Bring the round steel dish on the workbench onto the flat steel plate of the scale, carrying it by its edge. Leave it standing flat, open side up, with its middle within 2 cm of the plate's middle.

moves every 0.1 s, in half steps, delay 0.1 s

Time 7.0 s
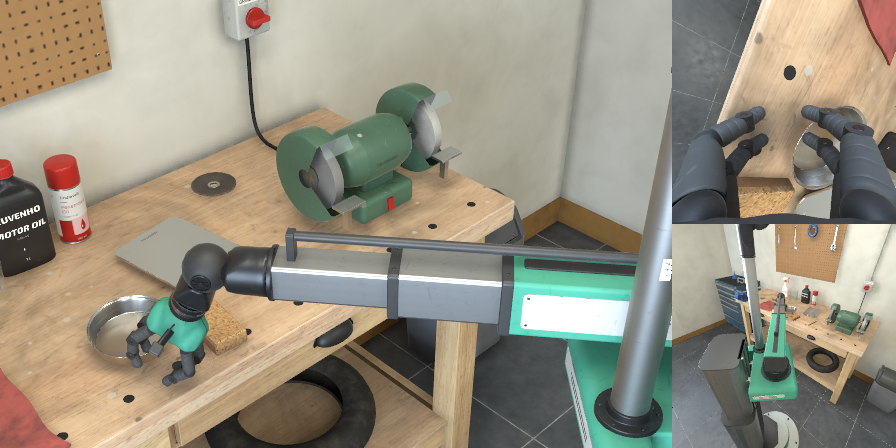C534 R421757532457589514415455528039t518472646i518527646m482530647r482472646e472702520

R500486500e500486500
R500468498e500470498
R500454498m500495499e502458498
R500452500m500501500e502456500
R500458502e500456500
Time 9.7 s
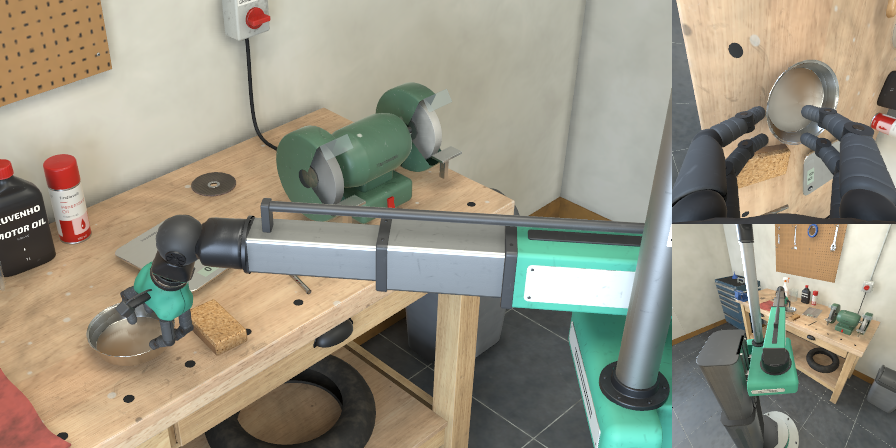C534 R418745542466589530432455558039t518472646i518527646m482528646r482472646e464690520

R500548500e498544502
R500546500e500544500
R500536500e502538500
R500518500e502520498
R500504500
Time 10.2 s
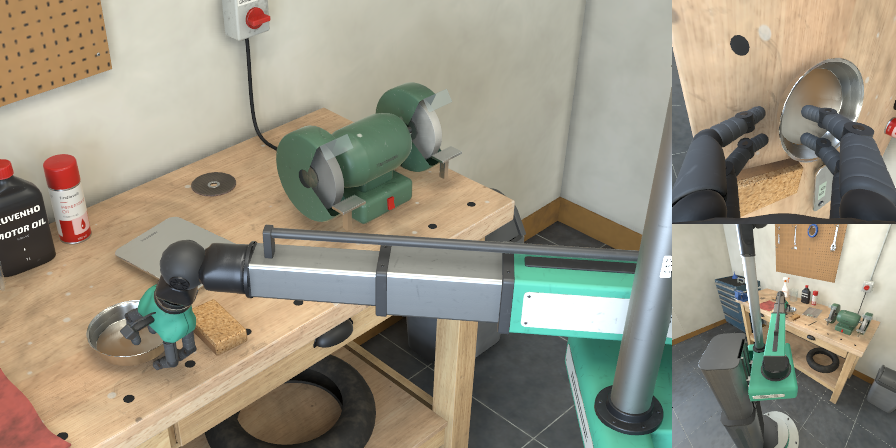C534 R418756542466589530432455558039t518472646i518527646m482528646r482472646e464702520

hold
hold
hold
Rt500505500i500496500m500496500r500504500
hold
Ri500496500m500496500r500504500
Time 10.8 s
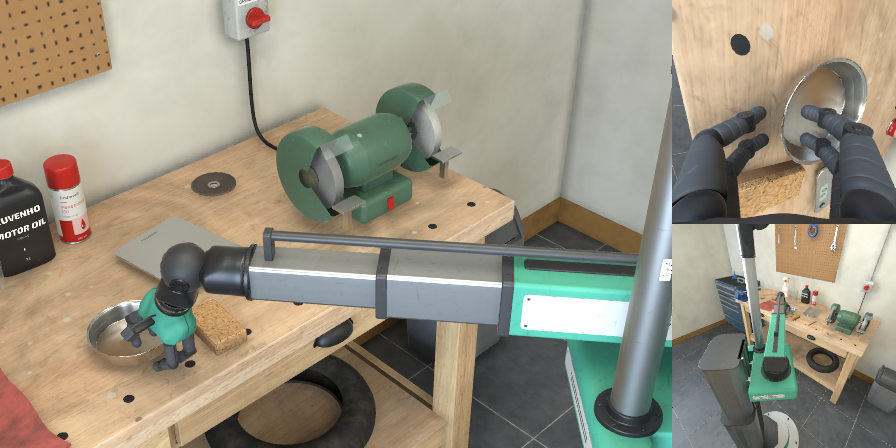C534 R418757542466589530432455558035t518475646i518526646m482526646r482474646e464702520

Rt500504500i500496500m500496500r500504500
Rt500504500i500496500m500496500r500504500
Rt500504500i500496500m500496500r500504500
Rt500504500i500496500m500496500r500504500
Rt500504500i500496500m500496500r500504500
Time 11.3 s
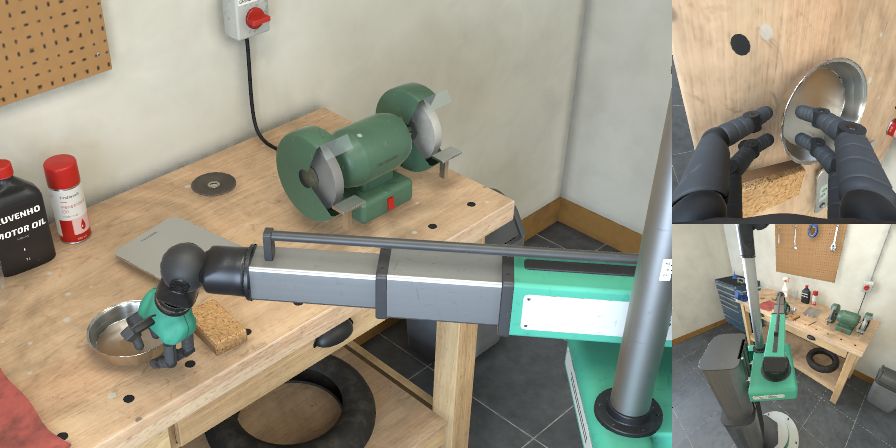C534 R418757542466589530432455558023t518481646i518520646m482520646r482480646e464702520

Rt500504500i500496500m500496500r500504500
Rt500504500i500496500m500496500r500504500
Rt500504500i500496500m500496500r500504500
Rt500504500i500496500m500496500r500504500
Rt500504500i500496500m500496500r500504500
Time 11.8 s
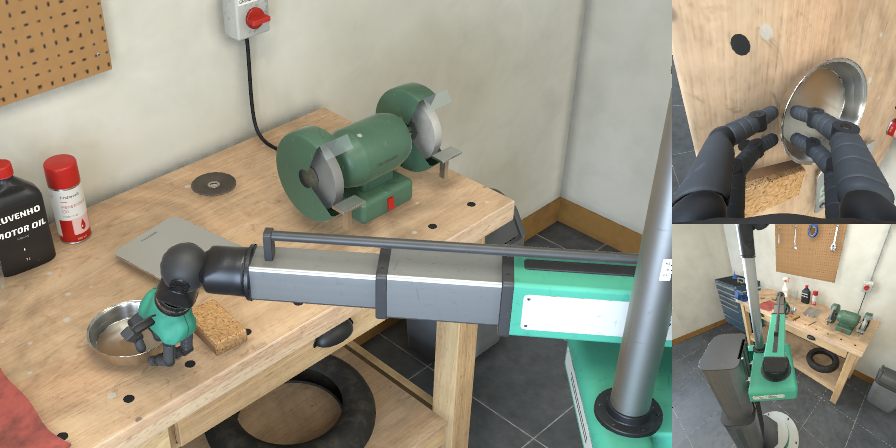C534 R418757542466589530432455558011t518487646i518514646m482515646r482486646e464702520

Rt500504500i500496500m500496500r500504500
Rt500504500i500496500m500496500r500504500
Rt500504500i500496500m500496500r500504500
Rt500500501i500495500m500496500r500505500
Rt500499500i500501500m500496500r500499500
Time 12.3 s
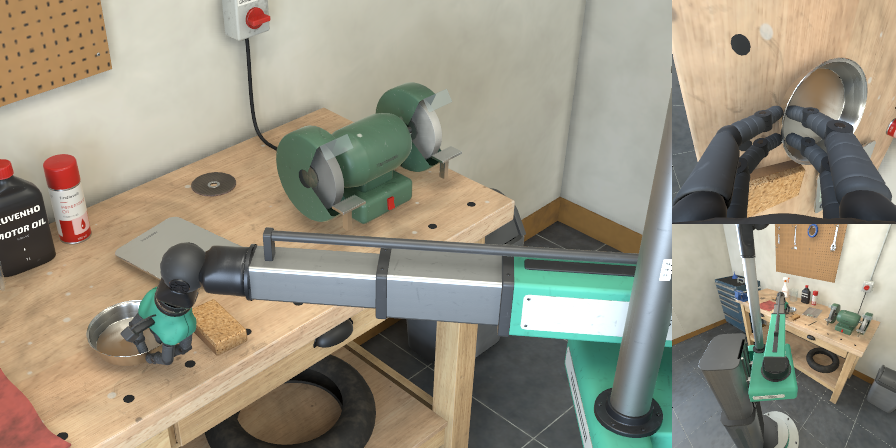C534 R418757542466589530432455558002t518492647i518510647m482509646r482490647e464702520

Ri500501500m500496501r500499500
Rt500510495i500486493m500488494r500514493
Rt500521489i500471484m500475484r500528484
Rt500521489i500470483m500473482r500530483
Rt500521489i500470482m500472482r500530483
Rt500523487i500467479m500469479r500532480
